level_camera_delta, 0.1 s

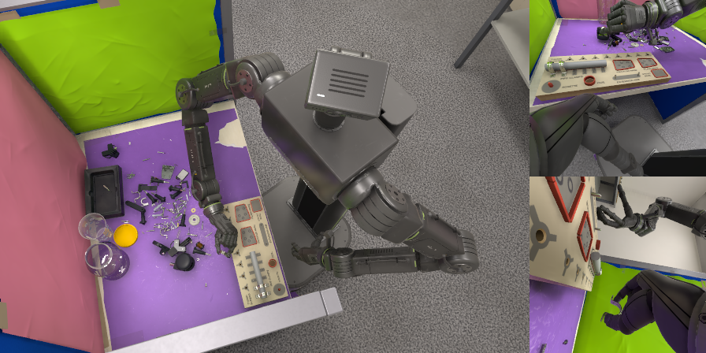R -76 1304 257, -17 43 -89, 88 -34 -33, 11, tips 13 23 104, 13 56 105, 5 37 57, -8 34 51, -18 34 45. L 191 1344 303, 8 73 68, 88 -38 30, 81, tips 13 10 103, 18 -89 104, 3 -90 105, -11 -90 102, -24 -88 86. Base. Camera 1385, 4 93 36, 100 -4 0

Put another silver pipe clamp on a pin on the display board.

R562503475506456523489t500505499i501495499m500500500r500500500l500500500 L500500500 B500500500
